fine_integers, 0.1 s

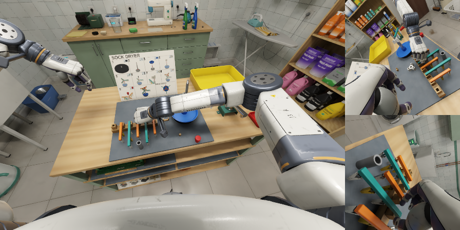R 499 133 88, 50 8 -86, -17 99 -1, 15, tips 15 26 124, 15 68 126, 7 44 74, -10 40 66, -22 39 59. L 536 363 282, 1 0 -100, -17 99 0, 14, tips 15 -26 124, 15 -68 126, 6 -43 74, -10 -40 66, -21 -39 59. Camera 126 -3 596, 63 -2 -78, -4 -100 0
49885,13267,8845,-2190,25989,495,1476,1463,2602,12430,1541,6757,12574,668,4399,7401,-974,4011,6606,-2171,3941,5934,53593,36319,28200,-2632,31237,-57,1431,1489,-2608,12437,1549,-6751,12569,624,-4327,7429,-974,-3999,6574,-2105,-3869,5935

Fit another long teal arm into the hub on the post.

49889,13269,7546,-2195,25977,499,1446,1477,2608,12432,1546,6757,12488,666,4399,7403,-979,4005,6551,-2157,3942,5941,53599,36321,28198,-2632,31238,-58,1403,1502,-2611,12439,1538,-6720,12566,615,-4360,7376,-978,-4004,6575,-2081,-3860,5931
